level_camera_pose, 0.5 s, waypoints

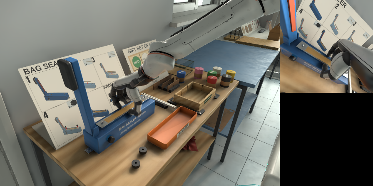R -47 456 661, -1 100 0, -78 -1 63, 22, tips 24 37 155, 24 98 156, 9 62 105, -14 57 94, -30 55 85. Camera 1222, 1 49 87, 100 -2 0
R488614415499600500422499563022t500500500i500500500m500500500r500500500l500500500

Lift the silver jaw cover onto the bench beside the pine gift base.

R489615415499600500423499564019t500498500i501491500m501500500l500500499
